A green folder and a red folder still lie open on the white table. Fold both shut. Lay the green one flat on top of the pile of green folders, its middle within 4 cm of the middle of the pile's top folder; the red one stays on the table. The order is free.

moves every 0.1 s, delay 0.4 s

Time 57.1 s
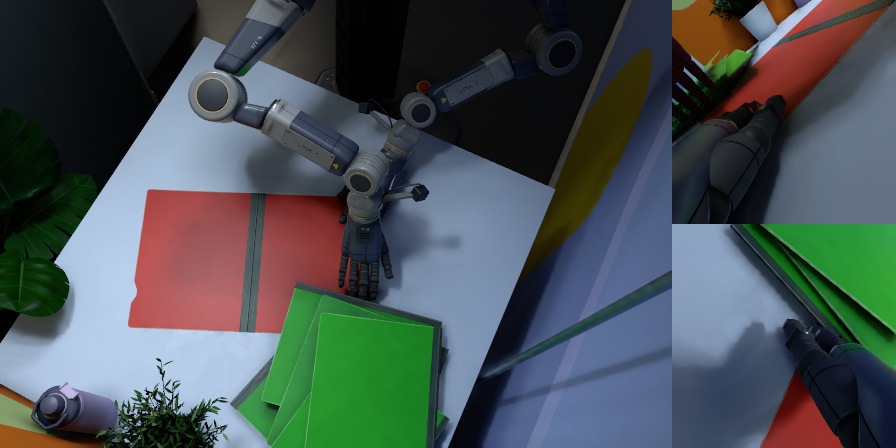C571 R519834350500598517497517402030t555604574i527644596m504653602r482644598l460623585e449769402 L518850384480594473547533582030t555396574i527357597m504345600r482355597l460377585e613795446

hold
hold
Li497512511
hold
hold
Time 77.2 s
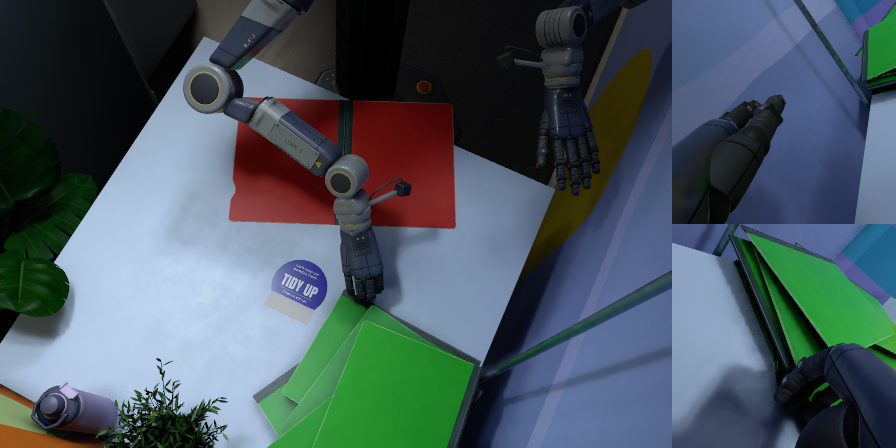C571 R519831335503598482522482404043t515520624i521575626m505580628r487575622l472577609e445777412 L602788381504593463490537592029t555396574i526357597m504347602r482355597l460377585e654776474

Rm499500499 L500500501
hold
hold
R498499500499502501500
R497498500498505502500
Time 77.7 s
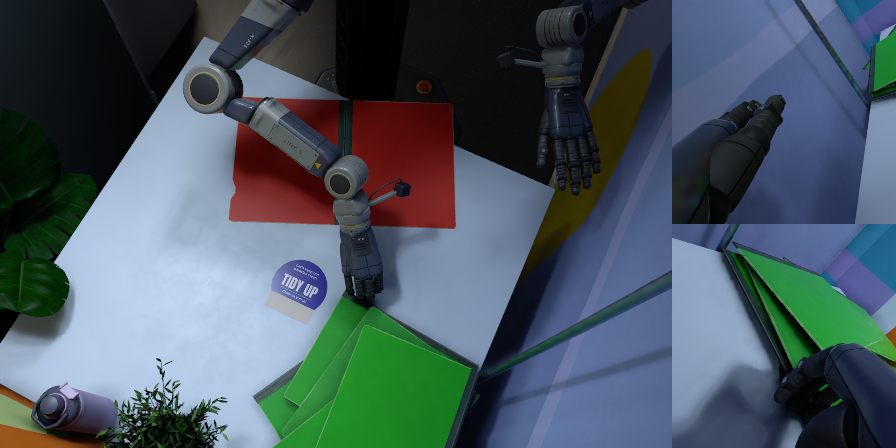C571 R519832335503598483522483404040t515520624i521575626m505575626r487575622l472577609e445777412 L602788381504593463490537592029t555396574i526357597m504347602r482355597l460377585e654776474

R496497500498508504500
R494497499497511506500
R494498496497510505500e511503493
R495499492497508504500e510500491
R495500488497507504500
R496501486498506503500
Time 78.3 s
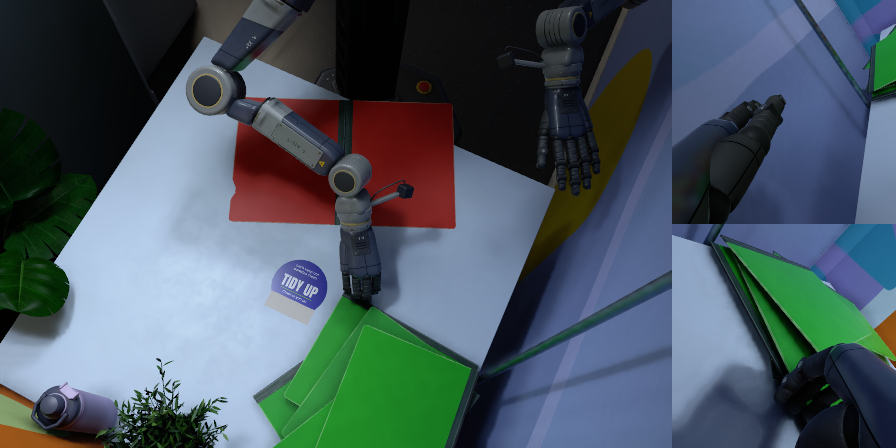C571 R517831334499598481516481403040t515520624i521575626m504575625r487575622l472577609e446779412 L602788381504593463490537592029t555396574i526357597m504347602r482355597l460377585e654776474

R497501487498504502500
R499500488498503502500
R503500491499502501500
R506499494
R507500497500501500500
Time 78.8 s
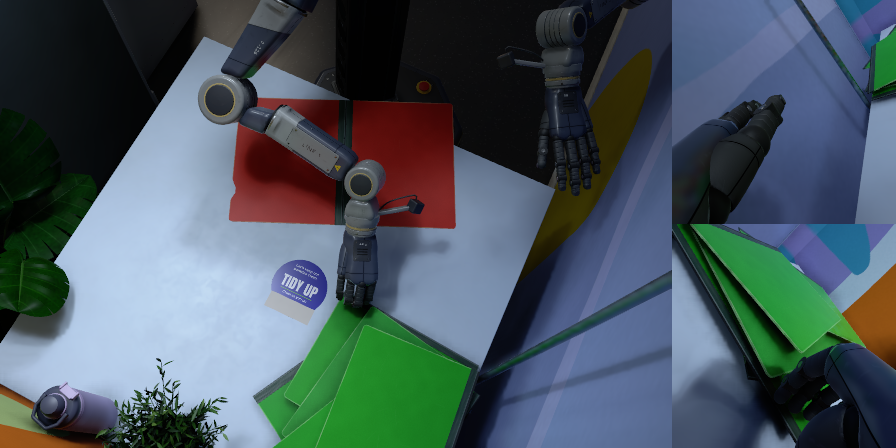C571 R514831329488597478502478403040t515520624i521575626m504575625r487575622l472577609e452780408 L602788381504593463490537592029t555396574i526357597m504347602r482355597l460377585e654776474

R510505501
R511512501502501500500
R512512501
R512511503503500500500 L499500499
R512511504504500500500i502498501m501499501e510499494
